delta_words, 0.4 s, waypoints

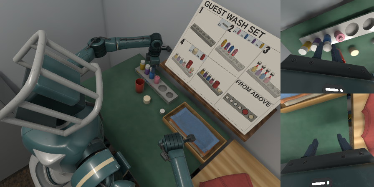R 161 817 261, 13 99 11, 61 0 -79, 64. L 104 831 787, 0 100 0, 9 0 -100, 27. Base. Camera 939, 3 81 59, 100 -4 0

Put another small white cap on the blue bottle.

R right 0 L right 2 down 2 tipaway 0 close 26 B500500500
